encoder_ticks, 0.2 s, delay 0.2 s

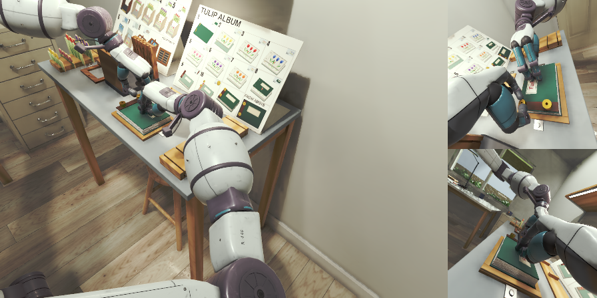R joints 97 23 -71 96 114 -41 -51, 653 240 44, -8 58 -81, -11 81 58, 0, tips 23 62 150, 35 69 156, 9 67 156. L joints 139 76 -112 113 103 -46 -22, 671 335 42, 1 0 -100, -62 79 -1, 5, tips 27 -39 133, 28 -73 136, 9 -56 79. Torso joints 300. Base. Camera 369 -446 578, 48 54 -69, 78 -62 6
3149,2307,1246,3138,3341,1581,1463,0,23,62,150,35,69,156,9,67,156,3631,2913,779,3330,3225,1527,1794,5,27,-39,133,28,-73,136,9,-56,79,300,0,0,2048

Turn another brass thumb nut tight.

3147,2305,1242,3134,3338,1580,1460,0,21,58,152,33,61,153,9,62,153,3629,2911,778,3326,3229,1527,1787,7,27,-38,133,27,-75,136,9,-56,79,300,0,0,2048
